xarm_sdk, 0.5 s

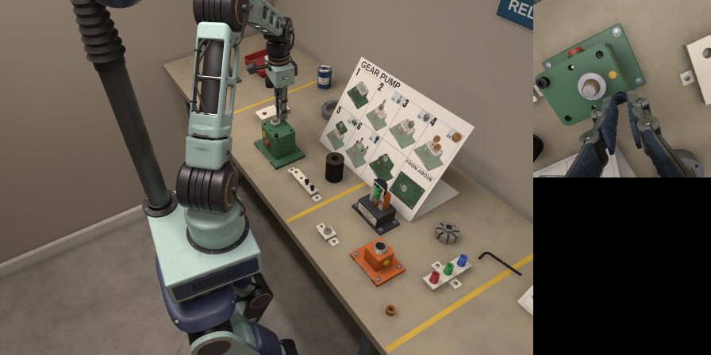R 358 391 983, 0 0 -100, 4 100 0, 14. Base. Camera -48 -648 1805, 22 67 -71, 93 -37 -6
arm.set_servo_cartesian([357.8, 390.6, 982.8, 179.8, -0.1, 177.5])
arm.set_gripper_position(88)
base.move(0.0, 0.0, 0.0)

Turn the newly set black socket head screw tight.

arm.set_servo_cartesian([357.3, 392.0, 982.3, 179.7, -0.2, 193.4])
arm.set_gripper_position(115)
base.move(-0.2, 0.1, 0.0)
